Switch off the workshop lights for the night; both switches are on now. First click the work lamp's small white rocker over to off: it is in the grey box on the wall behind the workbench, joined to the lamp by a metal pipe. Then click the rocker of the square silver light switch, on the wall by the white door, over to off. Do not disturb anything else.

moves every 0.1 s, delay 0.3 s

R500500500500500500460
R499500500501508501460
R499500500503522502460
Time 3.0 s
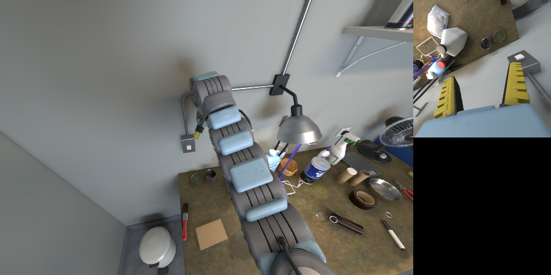C542 R505608373512599511401511504092e517556314

R500500500504535504460
R500500500505546505460
R500500500506551506460
R500500500507552506500
R501500500506553506500
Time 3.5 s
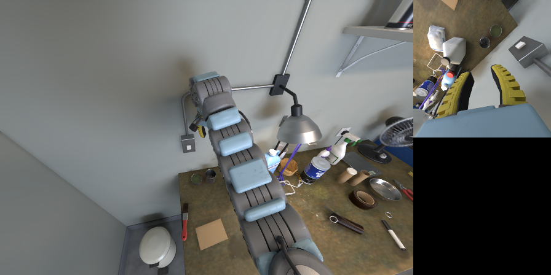C542 R505608372511599511410506543033e517557314

R500500500506553506500
R500500501506553506500
R500500500506553506500
R499501502505540506500e503499499
R497505505505520507500
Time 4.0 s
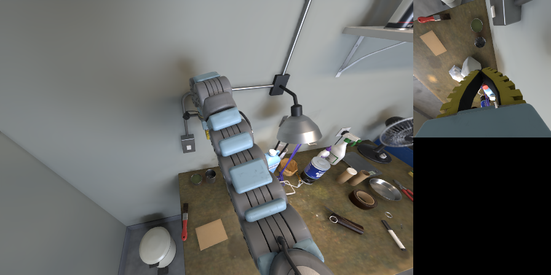C542 R505608372511599511489490599000e517557314

R495508509507509509500
R495511511509507511500
R495512512509508512500
R494513512510508513500e517525490
R494512512510508513500
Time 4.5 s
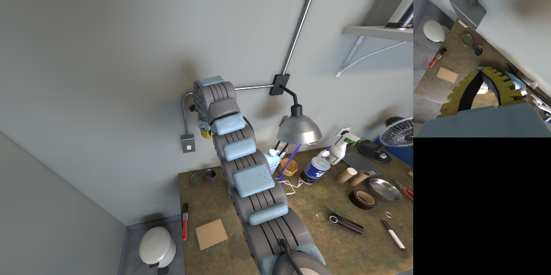C542 R503610376503598518541483589000e519560313

R495512510510508513500
R494510508509507511500
R497508504507505508500e501525489
R497502504507503507500e495526492
R496502504506503506500e486528494
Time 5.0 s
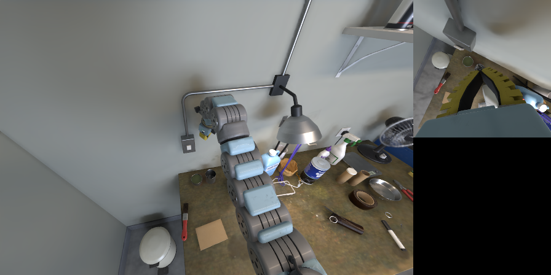C542 R500617382485593534559480578000e525574309

R497505503505504505500e478529496
R496505501505505506500e472530494
R497508498505506506500e468529492
R497509497505506506500e468526490
R494509496506507506500e464523488
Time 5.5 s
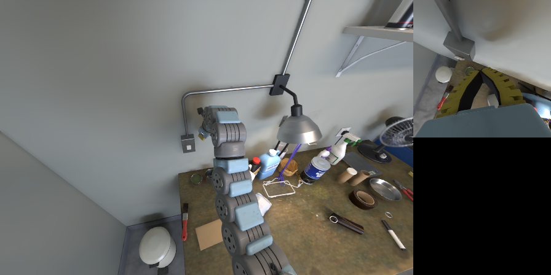C542 R498619383477586546568480571000e520588304

R492508493507508507500e458523483
R491510489507510508500e454523479
R490513486507511508500e453524478
R486514486508512508500
R483515486508512508500
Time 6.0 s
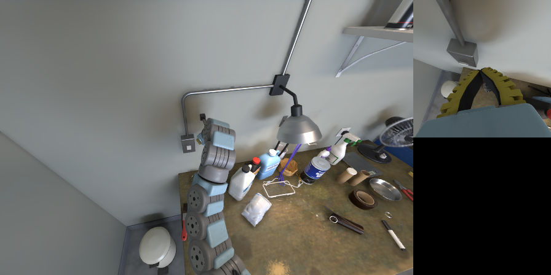C542 R495622380472576558579484559000e502602298

R483517486508513508500
R481518486508513508500
R481516487508513508500
R484513490507511507500e485551480
R487510492506508505500e493548486
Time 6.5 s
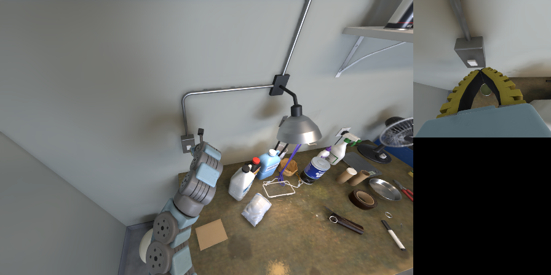C542 R488630373475561575592492538000e478614282

R489505494506506503500
R492505495503504502500
hold
hold
hold
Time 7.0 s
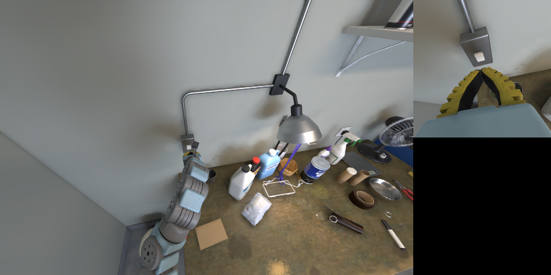C542 R481636368481551584597500522000e469630270

hold
R499501502
R497505513
R495508524
R496508528
R495509526
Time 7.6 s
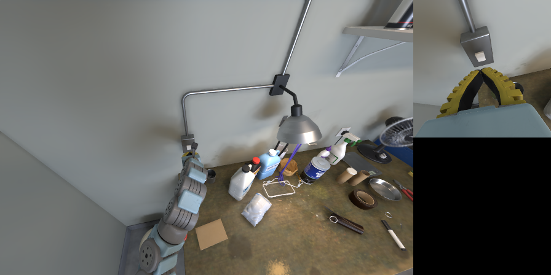C542 R480636368481550584598500522000e468631269

R497507520
R498503513
R498501508
R498501506
R499501504
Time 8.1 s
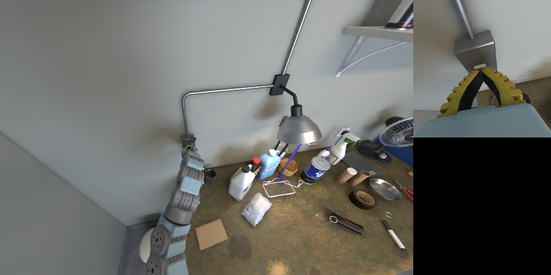C542 R477641382482551584598500521000e473632278

hold
hold
R502501494496500499500
R504503482492500498500
R506505470488500498500
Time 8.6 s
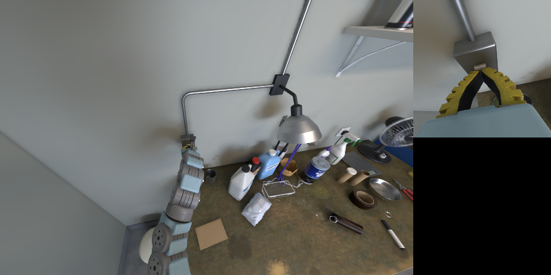C542 R477641383481550584598500522000e474632279

R507507463485501497500e489488493
R507507461484501496500
R507509461484501496500e489487495
R508510461484501497500e487481493
R506510459484501497500e485477493
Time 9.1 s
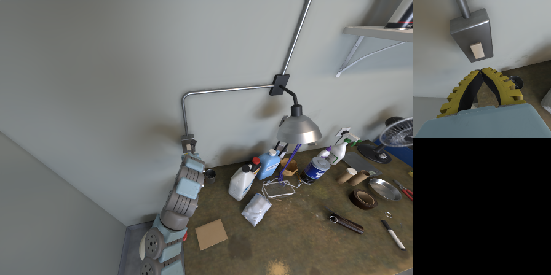C542 R479643369484565574598500521000e470629276

R507511458483501496500e486478492
R506512459483500496500
R506510466485500497500e492489499
R505507473488501498500
R503503486
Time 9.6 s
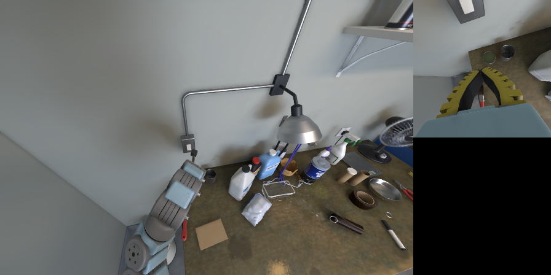C542 R483649347489584553598500520000e462620270

hold
Re499492500
hold
R500500499499500500500
hold
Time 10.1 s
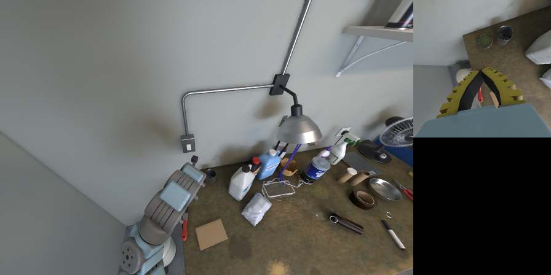C542 R485651337492590542598500519000e459617269

B500500495
B500500485
B500500474
B500500464
B500500455
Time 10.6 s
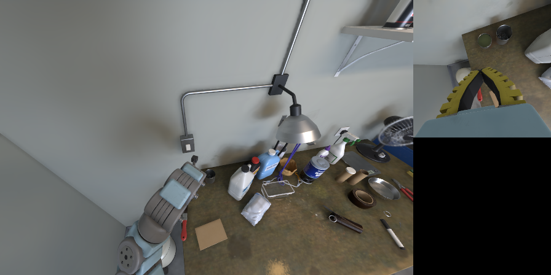C542 R485651337492591541598500520000e459615269

B500500447
B500500439
B500500433
B500500428
B500500425
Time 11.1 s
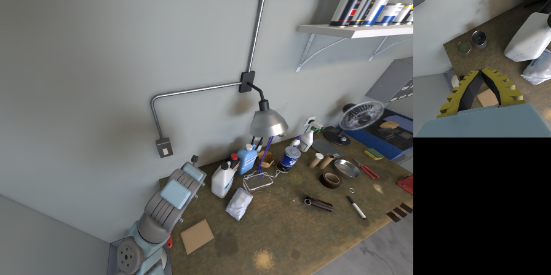C542 R485651337492591541598500520000e457615268

B500500423
B500500423
B500500423
B500500425
B500500429
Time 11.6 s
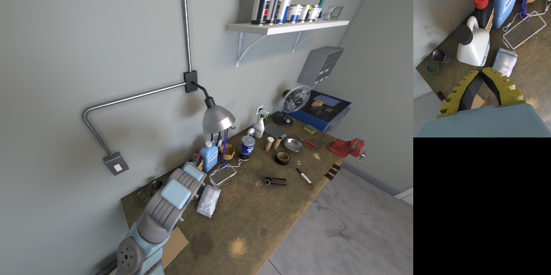C542 R485651337492591541598500520000e456615268

B500500434
B500500441
B500500448
B500500457
B500500466
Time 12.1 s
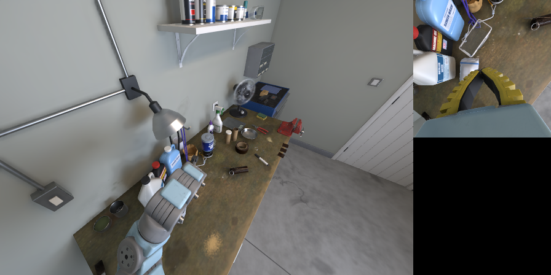C542 R485651337491591541598500520000e457615268

B500500476
B500500486
hold
hold
hold
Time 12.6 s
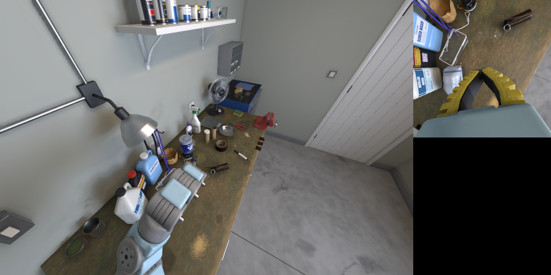C542 R485651337491591541598500520000e459615269

hold
hold
B501499498
B504497495
B508494490
B511491486
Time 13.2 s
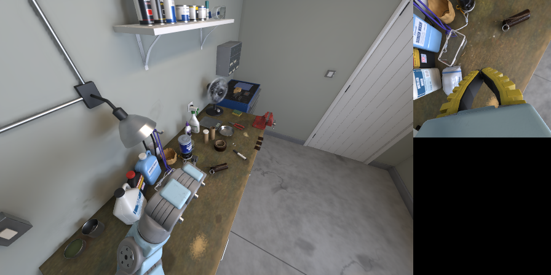C542 R485651337492591541598500519000e459615269

B515488481
B518486477
B522483473
B526481470
B530479466
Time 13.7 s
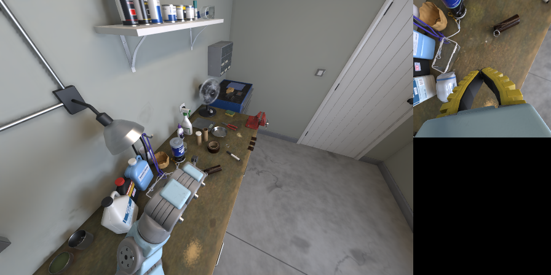C542 R485651337492591541598500519000e458615267

B534478462
B539477459
B543476456
B547475453
B551475450
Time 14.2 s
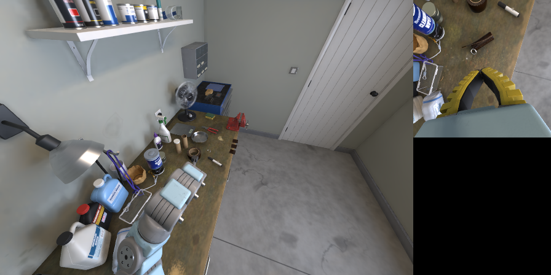C542 R485651337492591541598500520000e457615266

B555475448
B559476446
B563479444
B566481443
B568482442
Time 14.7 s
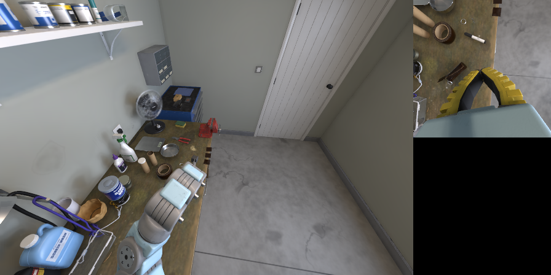C542 R485651337492591541598500520000e457615264

B570485441
B571489440
B572492440
B572495441
B572499442
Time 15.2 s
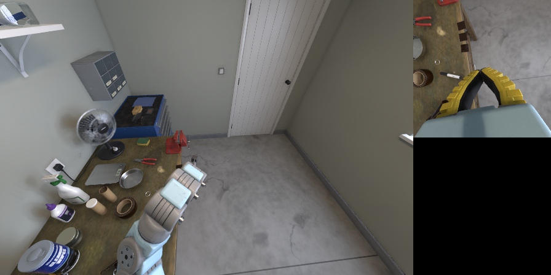C542 R485651337492591541598500520000e458615264

B571502442
B569504443
B565508445
B562511447
B559512448
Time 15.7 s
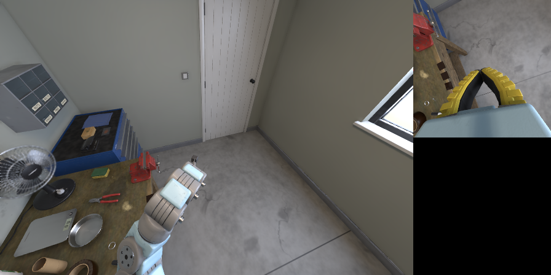C542 R485651337492591541598500520000e458615264

B555513450
B550514454
B546516457
B542516460
B537515463
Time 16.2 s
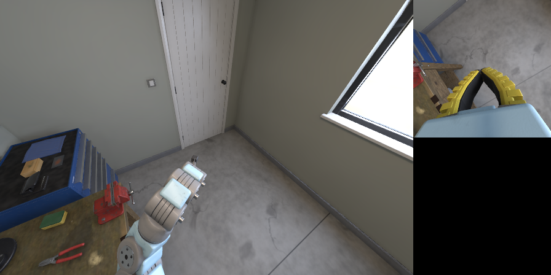C542 R485651337492591541598500520000e459615266

B532515466
B528513470
B524512474
B520511479
B516509483
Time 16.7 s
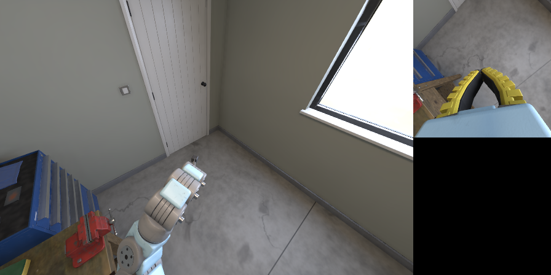C542 R485651337492591541598500520000e459615267

B511507487
B507504491
B504502496
B502502499
B504503500
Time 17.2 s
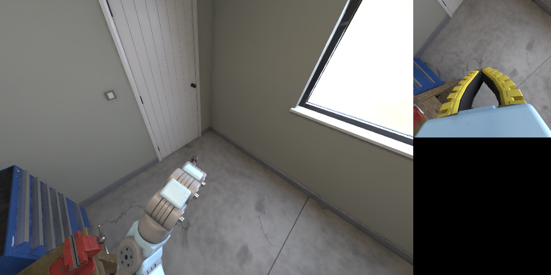C542 R485651337492591541598500520000e459615269

B509505500
B513508500
B517511500
B522513500
B526516499
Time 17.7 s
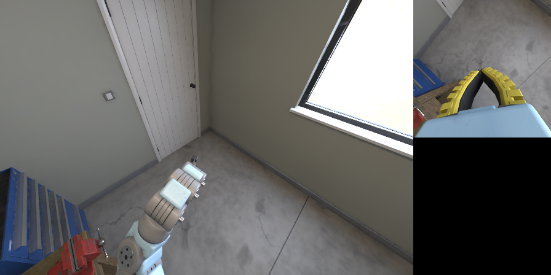C542 R485651337492591541598500520000e460615269

B530519499
B533521500
B537523500
B540525500
B543527500
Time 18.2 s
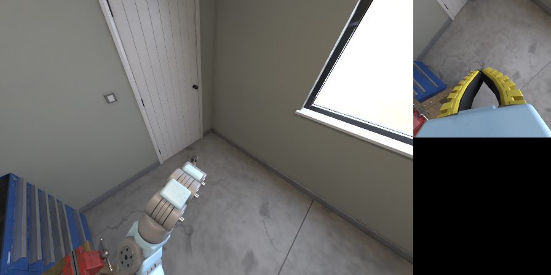C542 R485651337492591541598500519000e461615268

B546529500
B549531499
B552532499
B554534499
B555536500
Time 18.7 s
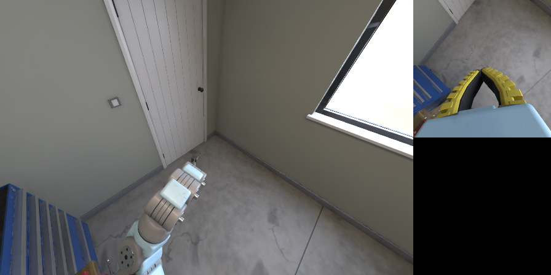C542 R485651337492591541598500520000e461615267

B557536500
B559536499
B560538499
B561539500
B562539500
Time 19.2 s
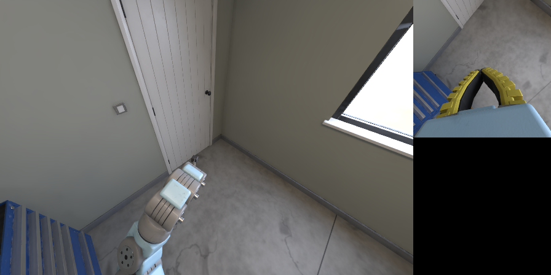C542 R485651337492591541598500519000e462615266

B562539499
B562539499
B562539499
B561539500
B560539500
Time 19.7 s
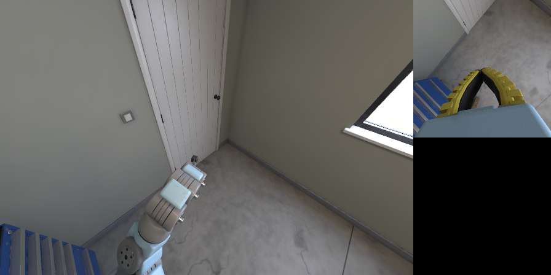C542 R485651337492591541598500519000e462615266

B559538500
B557536499
B555535499
B553534499
B551533500
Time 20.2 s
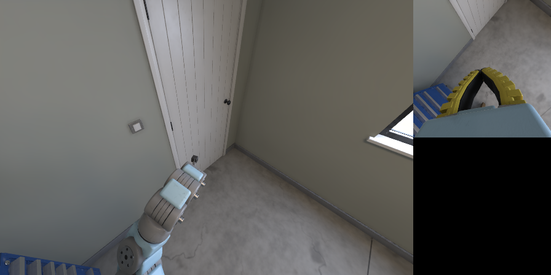C542 R485651337492591541598500519000e462615266

B549531500
B546529500
B543528499
B539525499
B536523500
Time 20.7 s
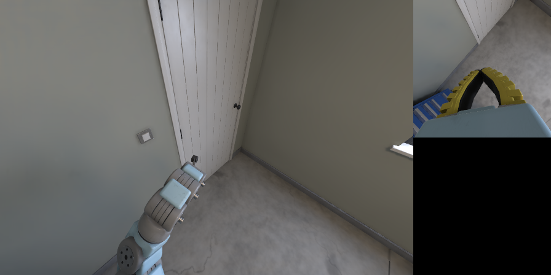C542 R485651337492591541598500519000e461615267

B533521500
B529519500
B525516500
B521513500
B517511500
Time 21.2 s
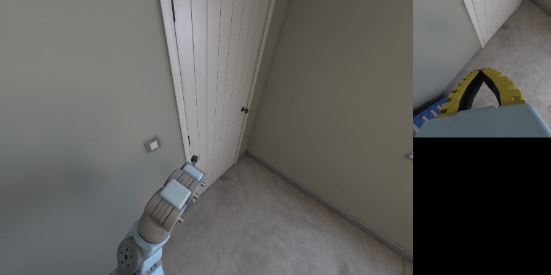C542 R485651337492591541598500519000e460615268

B513508500
B508505500
B504503500
hold
hold
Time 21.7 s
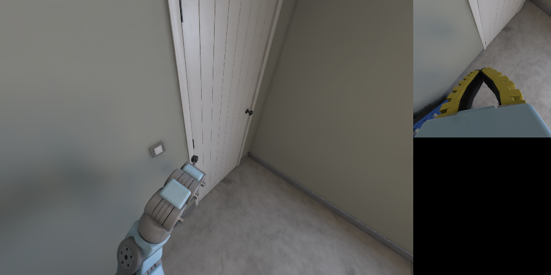C542 R485651337492591541598500519000e459615269

hold
hold
R499500501
R493497507503497501500
R485494514507494503500e501502498
R478492520510492504500e501507498
